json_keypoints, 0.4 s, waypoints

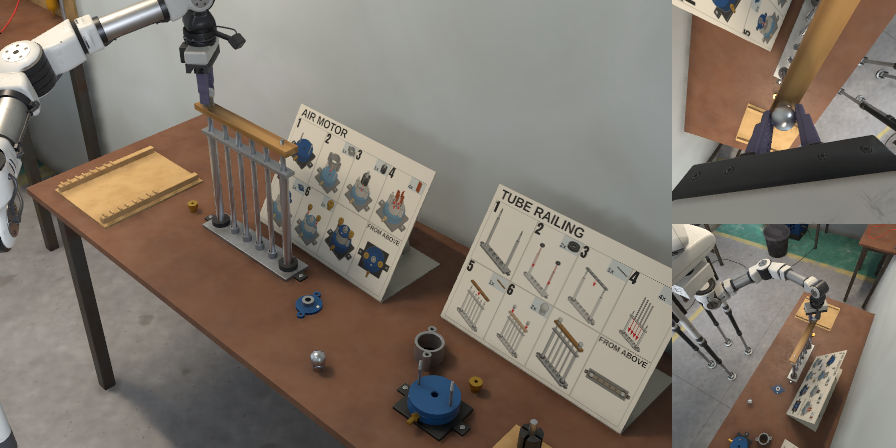R 820 153 346, 0 0 -100, -79 -62 0, 31. Base. Camera -102 -1143 1117, 58 57 -58, 70 -72 0
{"arm": {"points": [820.1, 152.8, 466.2, 840.2, 168.4, 346.3, 800.3, 137.0, 346.2]}, "base": [0.0, 0.0, 0.000]}

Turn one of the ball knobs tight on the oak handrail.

{"arm": {"points": [820.1, 152.9, 466.3, 839.6, 148.3, 346.3, 800.8, 157.0, 346.3]}}
